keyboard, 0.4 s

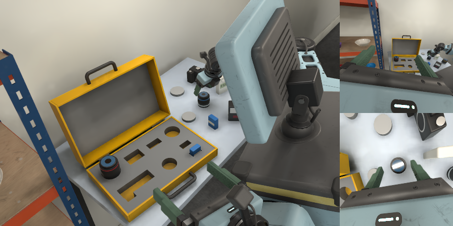R 74 867 1169, -26 91 32, 78 0 62, 75. L -9 473 365, -60 9 80, 80 17 58, 110. Base. Camera 961, -6 65 76, 100 8 0

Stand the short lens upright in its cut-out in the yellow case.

R> d1 f7 w4
